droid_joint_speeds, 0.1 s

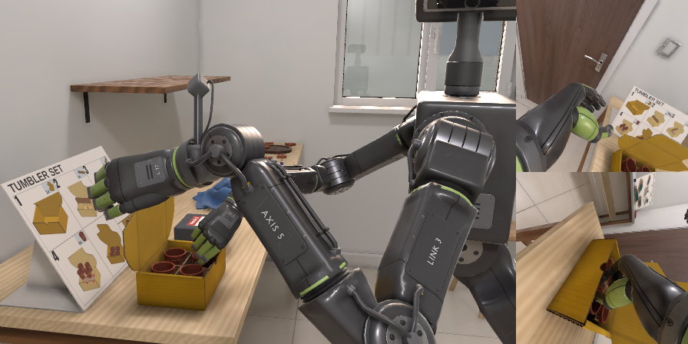R joints 54 16 -68 89 49 -50 -46, 539 78 58, 62 5 -79, -13 99 -4, 7, tips 15 32 125, 16 62 126, 6 45 70, -10 40 62, -22 40 57. L joints 16 52 19 118 55 -70 80, 515 381 314, 61 -63 -48, -71 -70 1, 40, tips 15 -19 124, 21 -74 126, 4 -74 125, -12 -75 122, -27 -77 109. Torso joints 408. Base. Camera 103 972 507, 31 -92 -24, -95 -32 1

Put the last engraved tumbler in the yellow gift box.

[0.00, 0.00, 0.00, 0.00, 0.00, 0.00, 0.00, 0.94, 0.000, 0.000, 0.000, -0.009, -0.011, 0.000, 0.000, 0.000, 0.000, 0.000, 0.000, 0.000, 0.000, 0.000, 0.000, 0.00, 0.00, 0.00, 0.00, 0.00, 0.00, 0.00, 0.58, 0.000, 0.000, 0.000, 0.000, 0.000, 0.000, 0.000, 0.000, 0.000, 0.000, 0.000, 0.000, 0.000, 0.000, 0.000, 0.000, 0.000, 0.000, 0.00]
